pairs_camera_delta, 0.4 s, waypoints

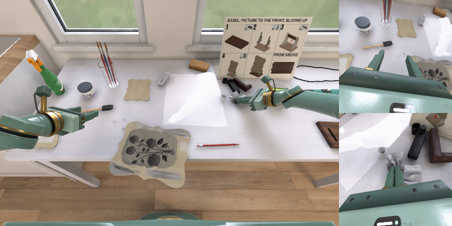R 342 -61 739, -55 -2 84, 68 -59 43, 2. L -295 -4 537, 20 -22 95, 97 21 -15, 60. Base. Head 0 54. Camera 584, 0 -59 -81

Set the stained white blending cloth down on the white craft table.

R: position x=+0 y=-1 z=+0 grip=+28 | L: position x=+0 y=+0 z=+0 | base forward=+0 left=+0 turn_left=+0.0 | head pan=-0.1 tilt=-0.1
